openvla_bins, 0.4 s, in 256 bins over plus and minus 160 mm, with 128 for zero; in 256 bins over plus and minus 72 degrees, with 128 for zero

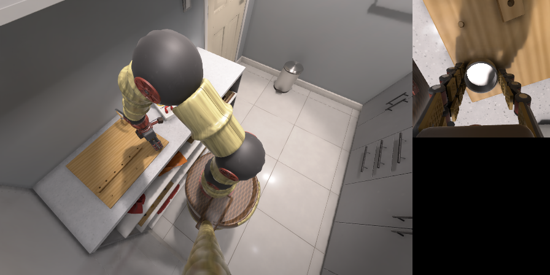R -290 31 825, 0 45 89, -61 -71 36, 52. Base. Camera 795, 0 -45 -89

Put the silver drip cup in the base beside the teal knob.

128 122 114 128 128 128 90 128 128 128
